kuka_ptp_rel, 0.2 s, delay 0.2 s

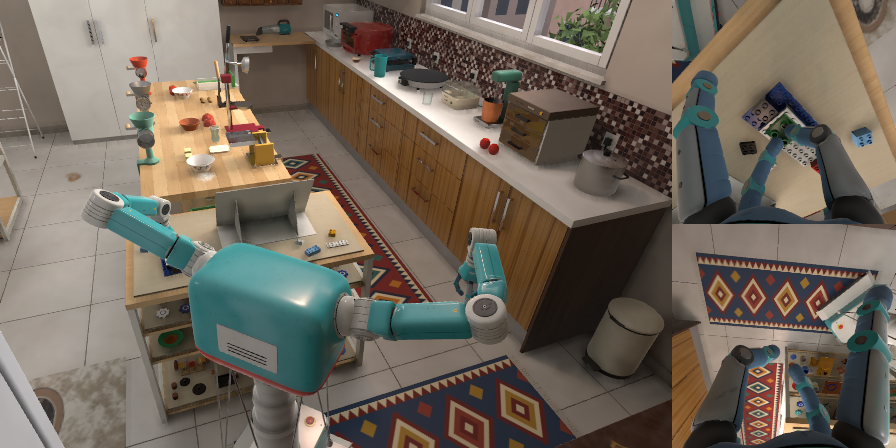R joints 37 108 -22 105 -70 95 104, 359 -513 230, 1 0 -100, -7 100 0, 18, tips 0 -16 123, 95 0 110, 0 16 123, -96 0 108. L joints 54 133 -81 120 -74 56 139, 229 603 109, 4 7 -100, -78 62 2, 8, tips 0 10 123, 86 0 116, 0 -11 123, -87 0 116. Torso joints 342. Base. Camera -796 -519 1202, 77 31 -56, 40 -92 4

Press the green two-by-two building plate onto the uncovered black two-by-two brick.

R: PTP_REL {A1 -0.11, A2 0.19, A3 -0.05, A4 0.02, A5 0.13, A6 -0.19, A7 -0.11}
R: GRIP(19.1)
L: PTP_REL {A1 -0.35, A2 -0.38, A3 -0.07, A4 0.41, A5 -0.86, A6 -0.51, A7 0.50}
L: GRIP(0.0)
